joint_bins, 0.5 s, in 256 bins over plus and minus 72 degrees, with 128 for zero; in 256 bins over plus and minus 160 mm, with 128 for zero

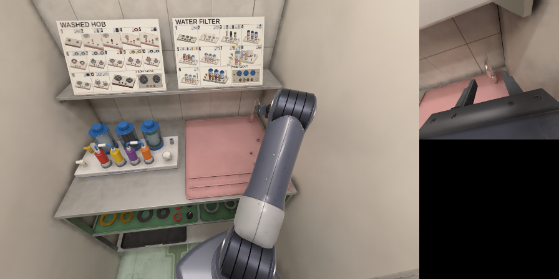R joints 49 56 63 85 26 -99, 616 -492 200, 83 -29 -47, -33 -94 0, 58. Torso joints 509. Base. Camera 15 117 738, 64 -30 -70, -43 -90 0

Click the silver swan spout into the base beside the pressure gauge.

125 139 113 119 126 140 79 128 128 128 128
